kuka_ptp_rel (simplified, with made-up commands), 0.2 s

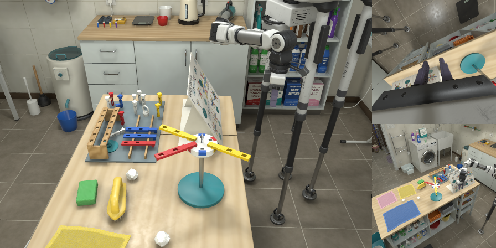R joints -10 107 -78 90 -73 101 -42, 525 444 1134, 1 0 -100, 58 82 0, 27. Torso joints 688. Base. Camera 1184 1291 1741, -29 -77 -57, -93 36 -1

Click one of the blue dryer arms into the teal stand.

PTP_REL {A1 -0.17, A2 -0.01, A3 -0.10, A4 -0.17, A5 -0.04, A6 0.01, A7 -0.03}
SET_base({forward -8.0, left -33.6, turn_left 1.75})
